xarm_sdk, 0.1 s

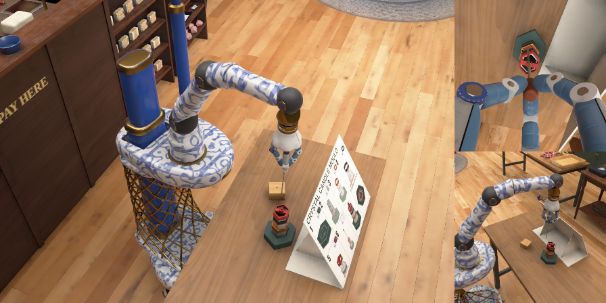R 551 -71 307, -1 1 -100, 100 1 0, 9, tips 0 -12 145, 11 6 146, -11 7 145. Base. Camera 1087 -1041 1387, -45 57 -68, 80 60 -3
arm.set_servo_cartesian([551.4, -71.2, 307.4, -179.7, -0.5, 90.8])
arm.set_gripper_position(54)
arm.move_thumb(0.0, -12.1, 145.1)
arm.move_index(10.8, 5.6, 145.5)
arm.move_middle(-11.4, 7.1, 145.4)
base.move(0.0, 0.0, 0.0)

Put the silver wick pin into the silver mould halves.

arm.set_servo_cartesian([570.6, -98.0, 312.5, -179.9, -0.2, 90.8])
arm.set_gripper_position(82)
arm.move_thumb(0.0, 9.0, 131.5)
arm.move_index(-16.2, -9.3, 123.9)
arm.move_middle(15.1, -8.8, 124.3)
